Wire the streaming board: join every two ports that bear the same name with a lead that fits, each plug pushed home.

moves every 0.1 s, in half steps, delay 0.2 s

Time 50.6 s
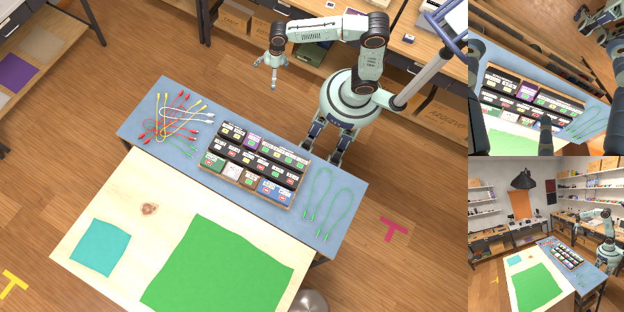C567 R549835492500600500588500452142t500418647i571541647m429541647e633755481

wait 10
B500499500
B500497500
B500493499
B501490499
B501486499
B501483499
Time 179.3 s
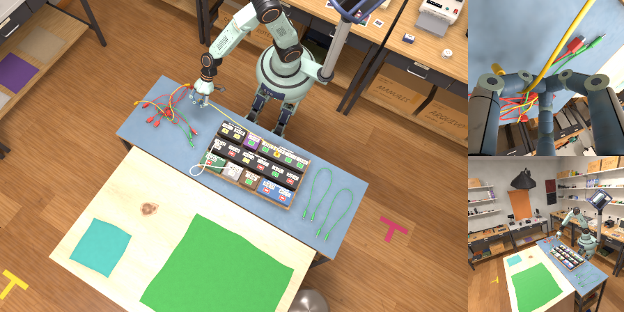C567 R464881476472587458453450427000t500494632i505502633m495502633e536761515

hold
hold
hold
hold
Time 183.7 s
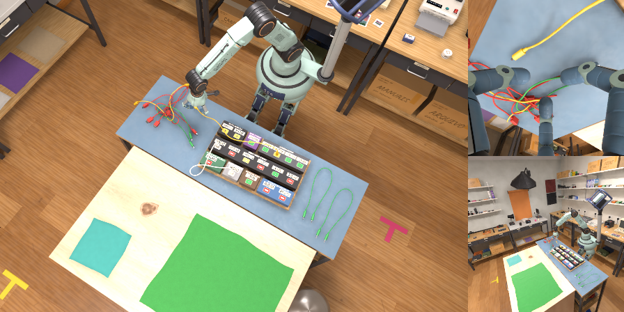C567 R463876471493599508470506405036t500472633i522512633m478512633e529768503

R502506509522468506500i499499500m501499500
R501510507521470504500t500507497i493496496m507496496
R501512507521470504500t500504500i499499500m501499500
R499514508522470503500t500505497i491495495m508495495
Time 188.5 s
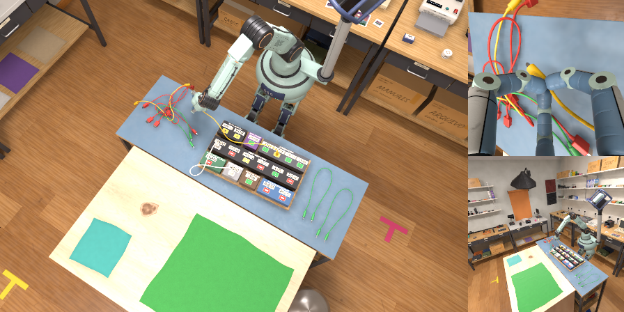C567 R461885483469584544545554429001t500492630i509502633m491502633e527774493

R549446456475496474500i482493486m517493486
R548458457473494473500t500508495i482492485m518492485
R548466457473494473500t500509494i481492484m519492484
R546472459473492473500i480492483m520491483
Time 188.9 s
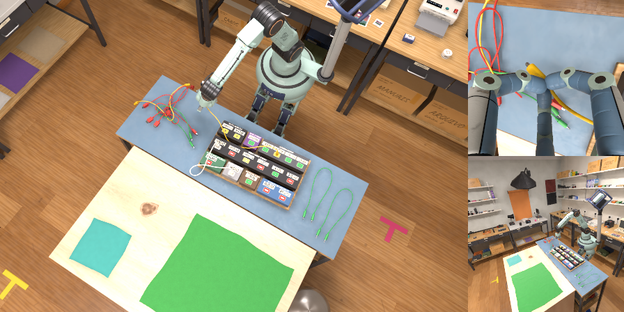C567 R471872474482595527554532422001t500492630i509502633m492502633e537765501

R545478460475490474500
R545482460472490474500t500510493i479491481m521490481
R545486460472490474500
R543488461473490475500t500511492i478490480m522490480
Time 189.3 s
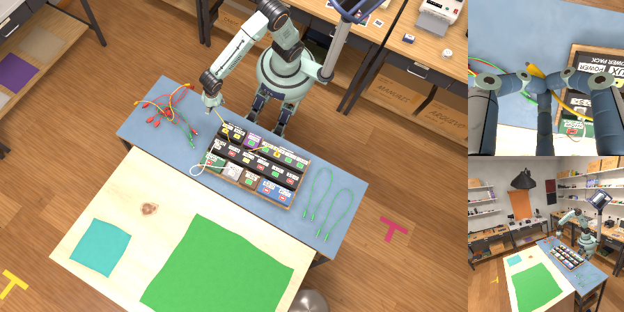C567 R482867465500600508563506423001t500492630i509502634m492502634e541762506

R543492464473492475500t500512492i477490479m523489479
R543498464472492474500
R543502464470490475500t500513491i476489477m524489477
R540506464472492477500t500513490i475488476m525488476
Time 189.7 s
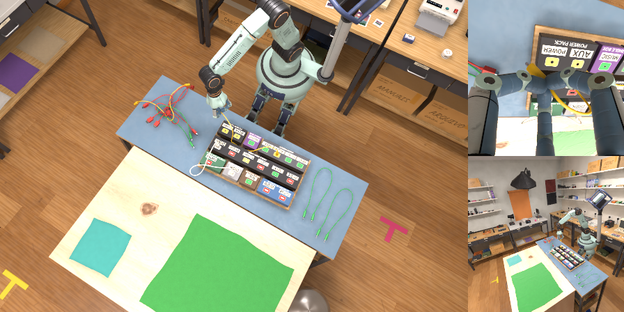C567 R492864456517598488567480429001t500493630i509502634m492503634e542761507

R540512464472494477500t500514489i475488475m525488475
R541518465472494474500i474488474m526487474
R540526466472496474500t500515488i473487473m526487473
R538540468473498473500i473487472m527487472
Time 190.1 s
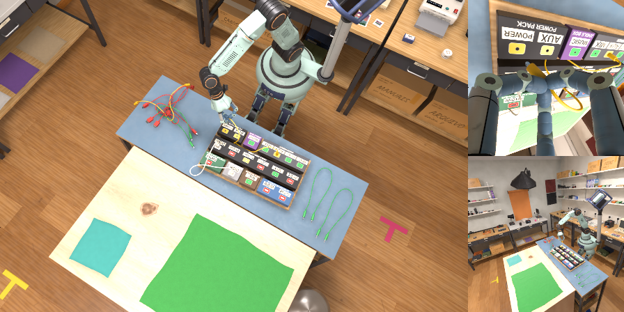C567 R502865447535589471565455439000t500493630i509502634m492503634e540762507

R533552471476500473500t500516487i472487471m527486471
R524556482486502478500i472487470m528486470
R511550491496502485500t500517486i472486469m528486469
R506530498i471486468m529486468
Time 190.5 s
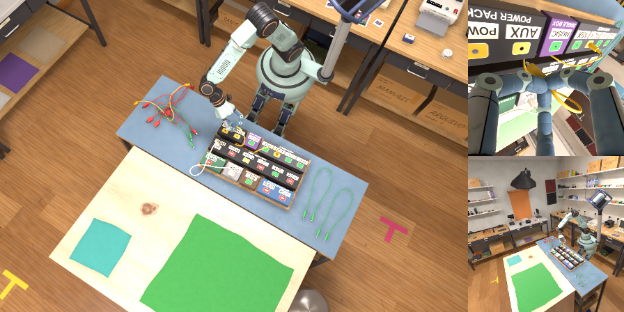C567 R510874440551574457555433450000t500493631i509502634m492503634e532767502

R502510499500500497500
Rt500518485i470486466m530485466
hold
R500502500499502498500t500519483i469485464m530485464
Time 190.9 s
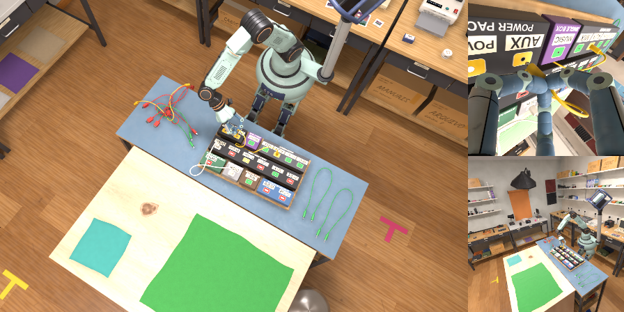C567 R511879440554572456552430450000t500493631i509502635m492503634e527772499

R498506501496500495500
R497510502495500491500
R497512502495500491500
R499510498
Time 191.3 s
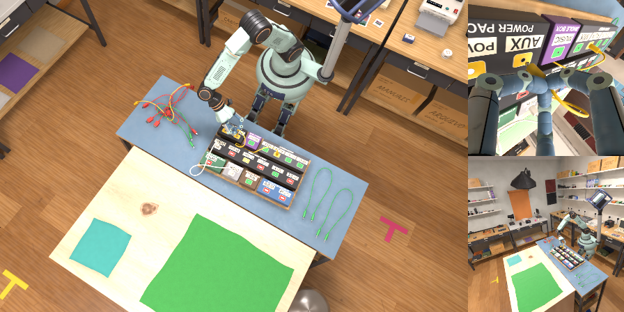C567 R511880440556570455550428451000t500493631i509502635m492503634e526772498

R502508496499500498500
R502506496
R502506496
R500508497
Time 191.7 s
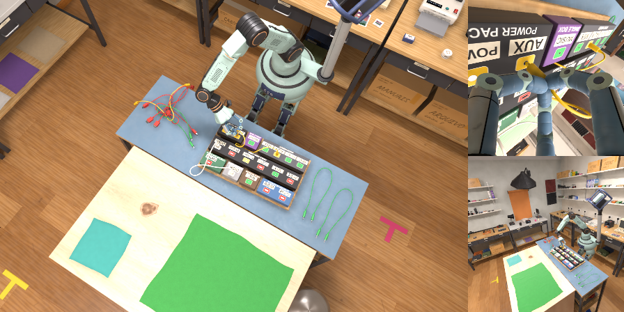C567 R510881439558567454547426453000t500493631i509502635m492503634e523775497

R501512502
R500514503
R500516503
R501518502
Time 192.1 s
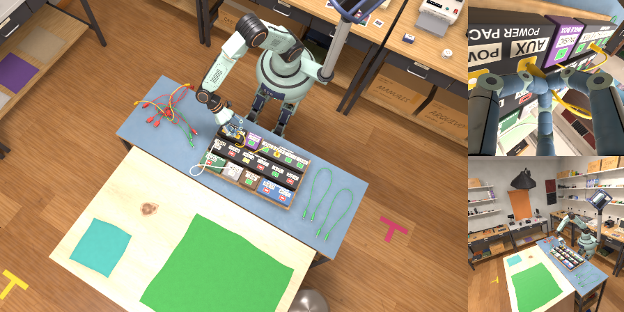C567 R510883439558567453547426453000t500494630i509503635m492503634e522776497

R501520502
R503522500i469483463m531483464
hold
R502516499
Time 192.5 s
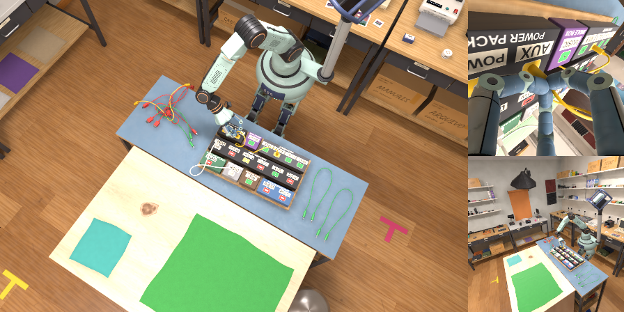C567 R510884439558566453547425453000t500495630i509504635m492504634e521777496

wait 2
R502508499
R502500499t500517484m531483465
R500496500t500512489i475487473m524486474
R498494501t500502497i489495489m511495489
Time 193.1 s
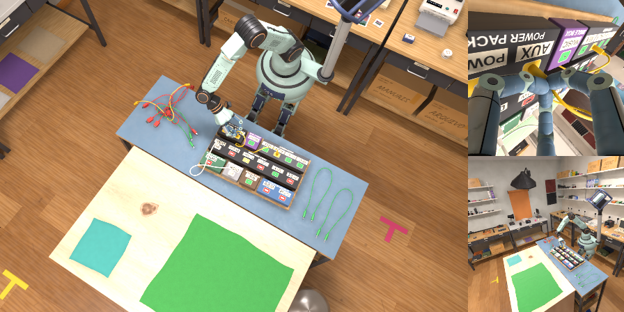C567 R510884439558567453547426453000t500495630i509504635m492504634e521777496

R497492502t500486503i507506497m493505498
R495490504t500485503i509508498m490507498
R492484509t500488503i510509499m489509499
R487480513t500496500i506504500m493505500
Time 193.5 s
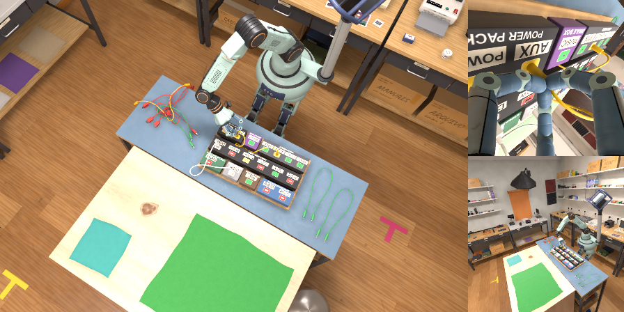C567 R510883439558567454547426453007t500488632i510505632m490504632e522776497

R480468516i502501500m498501500
R474454518500502500500
R469446519502508503500m501499501
R465446517505518506500
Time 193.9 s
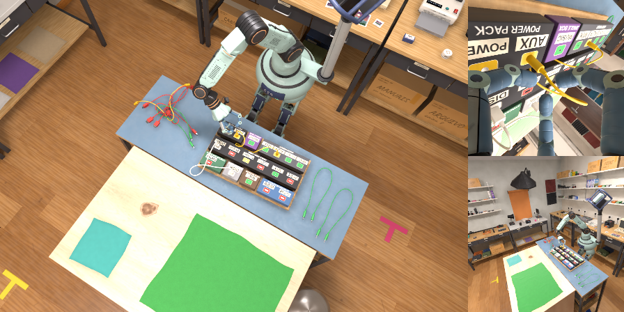C567 R506877442558567453547426452025t500480633i518510632m482510632e522774499

R461456515508526504500m501500500
R455470515512532499500
R453482514513534497500
R451490513515534496500
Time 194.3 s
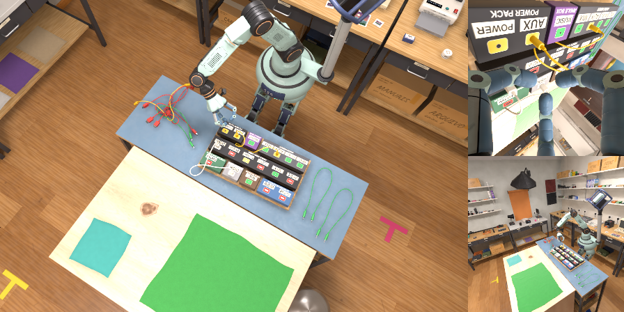C567 R498867446549571449541429442024t500480633i518510632m483510633e527768505

R453496511515534493500
R453502511514534492500
R453506509511534491500
R453508509511534491500
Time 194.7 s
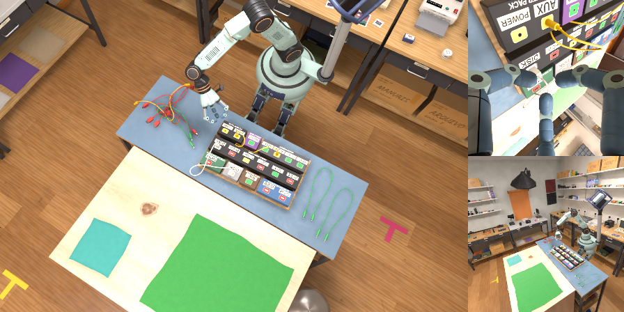C567 R488865449538574445521435427024t500480633i518510632m483510632e528767508

R453510509513534490500
R456514509513534490500
R456518509511534489500
R455520507511534489500
